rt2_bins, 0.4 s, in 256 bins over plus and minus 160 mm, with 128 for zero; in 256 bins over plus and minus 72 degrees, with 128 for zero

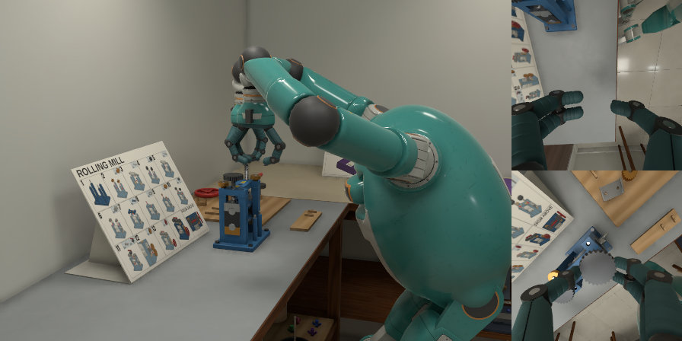R 460 -89 1039, 0 -1 -100, -83 -56 1, 42, tips 0 -29 145, 12 31 147, -12 28 147. L 411 211 1076, 0 1 -100, -93 36 1, 34, tips 0 26 130, 12 -25 130, -12 -25 130. Base. Camera 313 1592 1369, 7 -97 -22, -100 -7 -1

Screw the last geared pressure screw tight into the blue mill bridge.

0 128 127 127 128 128 128 201 128 128 128 128 128 128 128 128 128 128 128 128 128 128 128 185 128 128 128 128 128 128 128 128 128 128 128 128
